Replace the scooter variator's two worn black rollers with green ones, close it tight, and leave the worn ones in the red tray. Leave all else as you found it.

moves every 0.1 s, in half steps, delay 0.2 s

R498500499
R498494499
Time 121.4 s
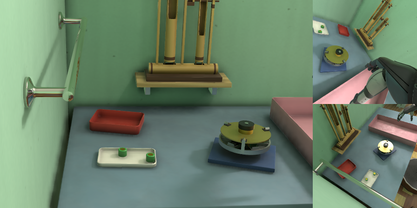C521 R610584520500600500449500586081t513490603i518589604m503590605r489590602l476588586e689530508

R498480499e501482498
R500462497e501464498
R498452496e502454501
R498456496e502456501
R498466499e500462503
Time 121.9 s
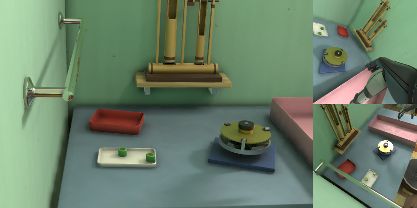C521 R610577520500600500449500586081t513490603i518589604m503590605r489590602l476588586e689524507

R498482499
hold
hold
hold
hold
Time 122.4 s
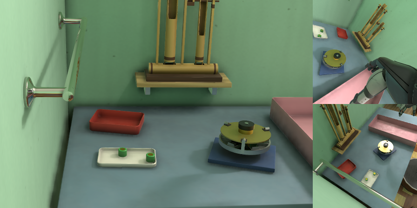C521 R610573520500600500449500586081t513490603i518589604m503590605r489590602l476588586e689519508

B502502503
B510509515
B521520533
B531530549
B538537560
B541541566
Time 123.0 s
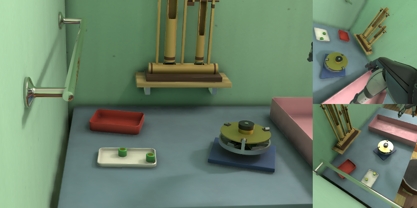C521 R596572520499600500443500582081t513490603i518589604m503590605r489590602l476588586e670519514

B540542566
R503498497 B536537560
B529529548
B520519532
hold
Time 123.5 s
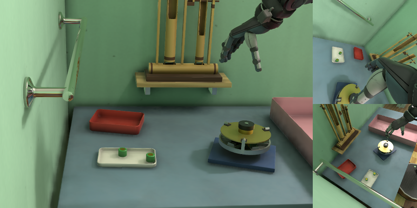C521 R542573512501600500426501567081t513490603i518589604m503590605r489590602l476588586e620519523

hold
hold
B501501501
Ri501500500r500493501l500499501
Rm501500500r500468497l501483506
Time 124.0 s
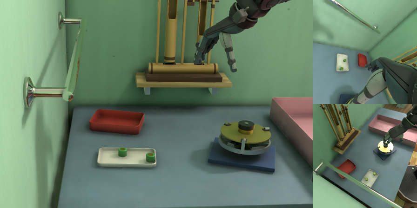C521 R536572510500600500424500565081t513490603i518589604m503590605r489590602l476588586e615519523

Ri502500500m502500500r501447475l505456499
Rr502456458l506448476
Rr501478462l504466460
hold
Rl500501485
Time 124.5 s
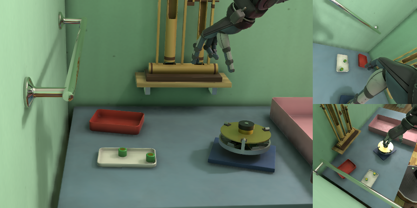C521 R535572509500600500423500564081t513490603i520589604m505590605r491535570l482536575e614519523

Rl500500496
R504508502500504500500t500511501i500486501m500488500r500501496l500500498
R514522510499510498500t500512501
R527548523497520495500t500514501i500488500m500488500
R541574538494532494500t500504501i500499500m500498500
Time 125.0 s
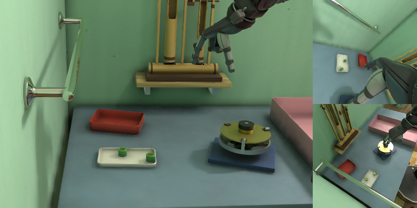C521 R535574510500600500425500566074t513495604i520580606m505583605r491534557l482533551e614520524

R551592550491542494500t501520499i500491500m500490499r500500498l501500498
R558600553491546494500t500504500i500497500m500497500r501500500l501500500e522548524
R557598551491544494500t501520497i499489499m500490498r500500498l500500499e520548520
R551590546492540495500t499494500i500502500m500500501r500500501l500500501e522548519
R541572538495532496500m500501501
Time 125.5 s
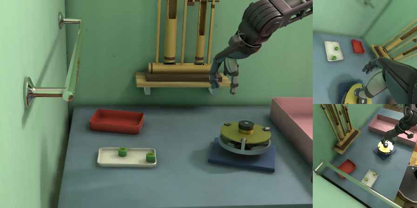C521 R547595521504600492450509586046t513512605i520570605m505572605r492534555l482533549e619531529

R531550525496522498500m500503501
R518528512499514498500
hold
R500502500
hold
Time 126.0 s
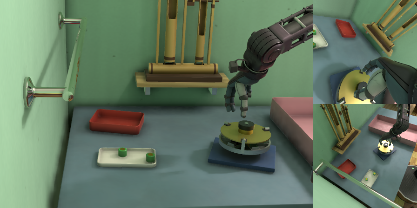C521 R555609529504599487470513594051t512507605i520571606m505571606r492534556l482533550e622538532

hold
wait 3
R498498497
R497498495
hold
hold
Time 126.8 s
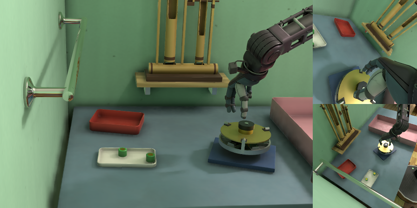C521 R555609529504599487470513594052t512507605i520571606m505572606r492534556l482533550e621538532

R501498497
hold
R502498499500502500500t501502500i500498500m500498500
R504500500500508500500t501509499i500495500m500494499r500500499l500500499
R513502501500518500500t500502500i500498500m500498500r500499500l501500500
R524506504497534499500t501514498i500492499m500493498r500500499l500500499
R532510505497546499500t500497500i500501500m500502500r500500501l500500501e502500499
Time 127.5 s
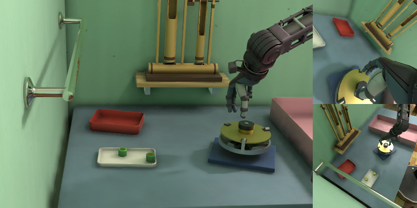C521 R556609529503599487476513596043t513512605i520568606m505568605r492534555l482533550e622539532

R529524505500542500500r500501500e493500500
R523538502502534499500m500504501r500500501
R514540500
R504530500500506500500
R499516498r500500499l500500499
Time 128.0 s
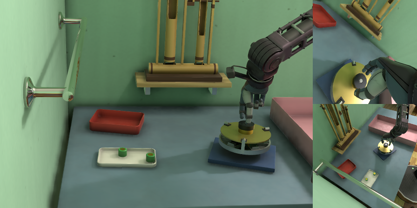C521 R563616530499599486506514599047t513510605i520569606m505569605r492534556l482533551e620540533

R499504498
hold
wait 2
Rt500512500i500488500m500488500
hold
Rt500512500i500488500m500488500
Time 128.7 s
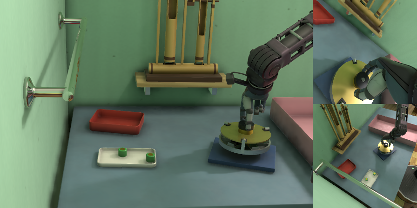C521 R563618530499599486506514599047t513510605i520568606m505569605r492534555l482533550e620542533

Rt500505499i499495499m500498499
Rt501518496i499491498m500493497r500500498l501500499
Rt502529491i498485496m500488495l501500498
R500500496500494500500t503530490i498483495m500486494r500500497
R498498497500484500500t503531489i498481494m499484494l501500498
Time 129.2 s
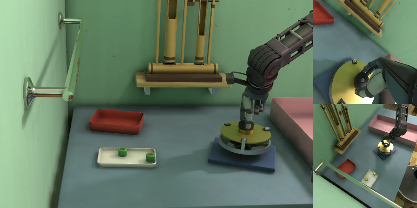C521 R563618530499599486506514599035t513515605i520563606m505563606r492534554l482533549e620542533

R498498497500466500500i498481495r500500498l501500498
R498498497500448500500r500500498e540506496
R497498495500424500500r500500498l500500498e563526495
R497498495500402500500e586560492
R497498495500386500500t504530490r500500498l500500498e597578488
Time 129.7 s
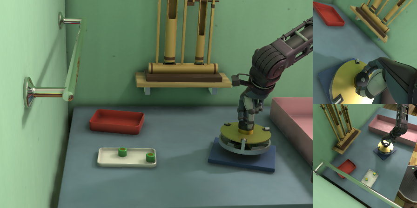C521 R563618530503599486479514597034t512516604i520563606m504562605r492534551l483533546e627544532

R498498494500382500500e583572482
R500498496500382500500
R500498496500384500500
R500498496500386500500r500501499l500501499
R500498496500386500500
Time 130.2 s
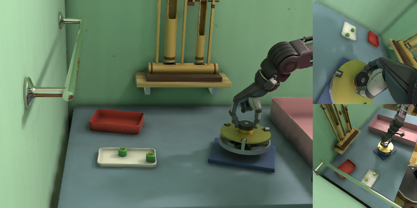C521 R562618530514599495407514535034t512516604i520563606m504562605r492533549l482533544e644557529

R501498494500386500500
R501498494500384500500
R501498494500382500500r499501499l500501500
R501498494500380500500
R504498495500380500500e430490517
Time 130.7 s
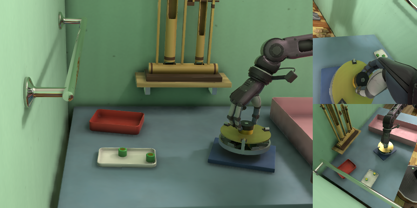C521 R562618530511599508421514440034t513516605i520563606m504562605r492534548l482534543e636557532

R504498495500378500500e423484514
R502498496500378500500e422468508
R502500496500382500500e413440499
R503498498501382502500e406416487
R503498501501382502500e411416477
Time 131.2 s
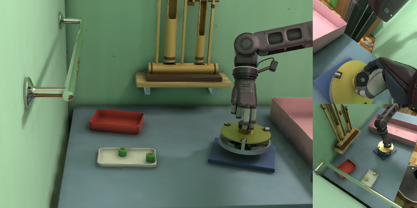C521 R562618530498599513514513402034t513516605i520563606m504562605r491535547l482535543e616550535

R503498501500386500500e426434474
R503498501502402499500e448456479
R501498502500422500500e469472485
R500498500500444500500
R500498500500464500500
